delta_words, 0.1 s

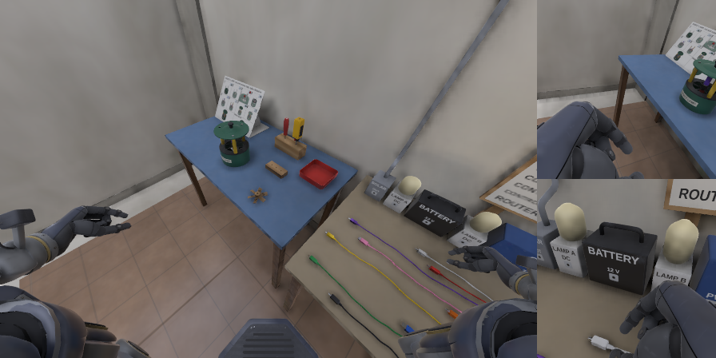R 592 585 219, -43 82 38, 67 1 75, 9, tips 15 30 125, 16 64 126, 6 44 74, -10 40 67, -22 39 60. L -382 412 249, 56 70 45, 62 0 -78, 12, tips 15 -27 124, 15 -65 126, 6 -44 74, -10 -40 66, -21 -39 59. Base. Head 0 46. Camera 673, 0 72 70, 100 0 0

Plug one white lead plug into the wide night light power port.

R down 1 close 1t500500500i500500500m500500500r500500500l501500500 L right 0 close 1t500500500i500500499m500500500r500500500l500500501
